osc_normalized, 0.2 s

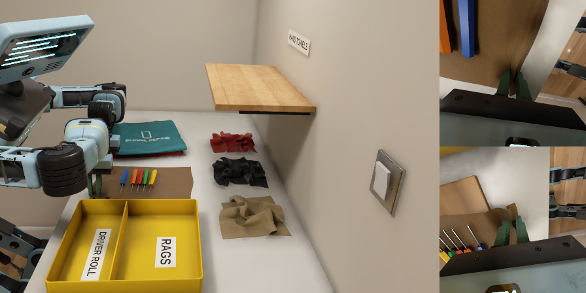R 386 -79 13, -1 0 -100, -100 0 1, 14. L 390 81 13, 0 0 -100, -100 0 0, 14. Base. Camera 627 -1196 661, 12 91 -40, 99 -10 5

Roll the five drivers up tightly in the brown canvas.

[0.006, 0.002, -0.006, 0.002, -0.005, 0.000, 0.78, 0.008, 0.002, 0.003, 0.001, 0.003, 0.000, 0.79, 0.000, 0.000, 0.000]
